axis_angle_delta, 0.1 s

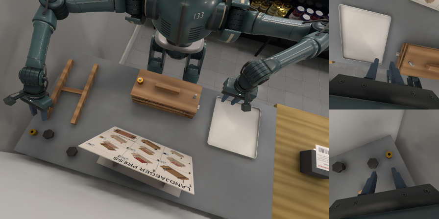R 593 -524 104, 47 -22 -86, -28 -96 9, 41. L 387 258 201, 0 0 -100, -12 -99 0, 30. Base. Camera 729 18 835, -36 -2 -93, -20 98 6

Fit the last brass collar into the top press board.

right position: 1.7 -2.3 -0.3; rotation: 0.31 -0.51 -0.81 7.2
left position: 0.0 0.0 0.0
